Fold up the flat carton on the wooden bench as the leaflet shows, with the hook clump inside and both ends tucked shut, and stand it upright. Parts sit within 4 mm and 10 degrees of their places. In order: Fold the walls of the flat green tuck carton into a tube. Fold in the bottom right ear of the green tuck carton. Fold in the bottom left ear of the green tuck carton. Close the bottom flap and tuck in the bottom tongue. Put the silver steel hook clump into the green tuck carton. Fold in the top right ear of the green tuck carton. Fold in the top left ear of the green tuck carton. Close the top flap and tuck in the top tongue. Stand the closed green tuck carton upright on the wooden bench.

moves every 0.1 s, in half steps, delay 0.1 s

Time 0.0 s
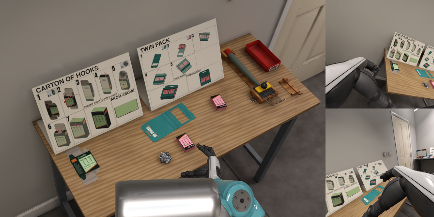C552 R560827447434553553549477584096t515488623i521606624m504606625e618799340 L453835381567553552572471437096t515512623i521394624m504394625e466823276

hold
B503497500
B511490501
B522480502
B531471502
B538464503
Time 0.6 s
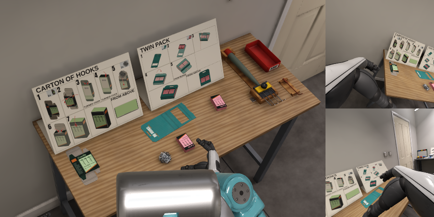C552 R561827458434553553549477584096t515488623i521606624m504606625e618799352 L453835392567553552572471437096t515512623i521394624m504394625e467823287

B542461503
B542461503
B538463503
B533469503
B525477502
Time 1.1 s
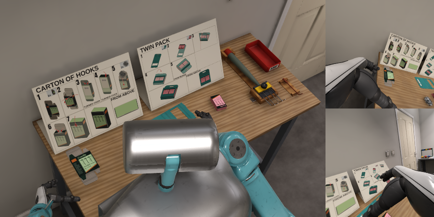C552 R561827490433553552548477585096t515488623i521606624m504606625e620799383 L455836422566553553573471438096t515512623i521394624m504394625e469823316

B515486501
hold
hold
B500500500
R500504500e490508495 L500504500
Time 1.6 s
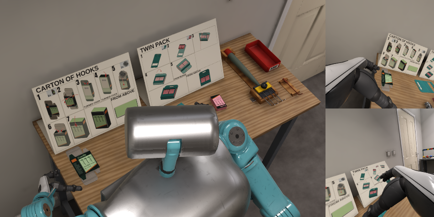C552 R561827494433553552547477585096t515488623i521606624m504606625e620799388 L455835426566553553573471438096t515512623i521394624m504394625e470823321

R499518506e479524486 L499516506e492512497
R500528502e472540483 L500528502e488524495
R498538496e470548483 L500540496e489534493
R500548498e469552485 L500550498e491538493
R500552502e473550487 L500552502e492540495
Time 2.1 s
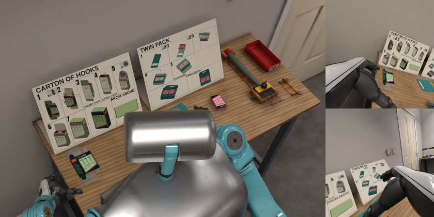C552 R561836495433553552547477585096t515488623i521606624m504606625e613810384 L455844427566553553573471438096t515512623i521394624m504394625e468829320

R500550502e479548492 L500548502e494540495
R500544500e485544494 L500544498e494540497
R500542498e487542495 L500542498e494540497
R500540500e488540495 L500542500e494540499
R500540500e488540497 L500542502e494540499
